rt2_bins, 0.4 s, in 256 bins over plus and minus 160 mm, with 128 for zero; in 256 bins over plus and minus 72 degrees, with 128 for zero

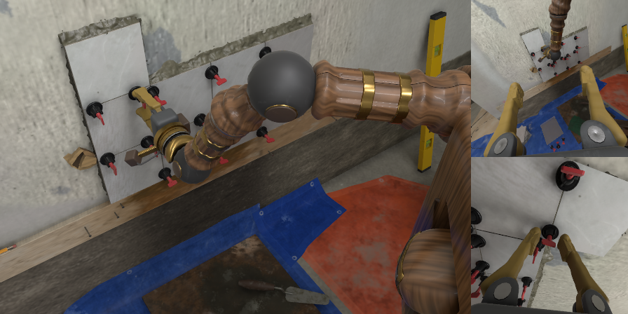R 656 -391 721, 71 -71 0, 1 0 100, 32. L 378 101 795, 40 -92 -7, -92 -39 -7, 100. Camera 303 345 1373, 15 -68 -72, -98 -20 0

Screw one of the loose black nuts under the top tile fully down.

0 135 121 128 110 145 127 172 128 128 128 128 128 128 0
